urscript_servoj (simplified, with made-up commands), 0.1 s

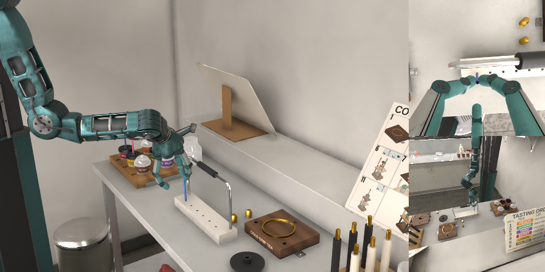R joints -34 8 86 51 -80 81, 362 323 119, 15 31 -94, 57 -81 -17, 35, tips 0 -10 152, 10 6 153, -48 28 152. Torso joints 839. Base. Camera 1189 -642 736, -57 74 -36, 80 60 -3
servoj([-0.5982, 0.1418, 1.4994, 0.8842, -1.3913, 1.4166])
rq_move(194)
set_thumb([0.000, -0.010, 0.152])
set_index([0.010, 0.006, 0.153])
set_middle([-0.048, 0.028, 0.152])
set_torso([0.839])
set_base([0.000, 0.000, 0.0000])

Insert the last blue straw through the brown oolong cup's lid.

servoj([-0.5983, 0.1409, 1.5249, 0.8810, -1.4069, 1.4360])
rq_move(220)
set_thumb([0.000, -0.007, 0.151])
set_index([0.006, 0.004, 0.152])
set_middle([-0.048, 0.028, 0.153])
set_base([0.000, 0.000, 0.0006])
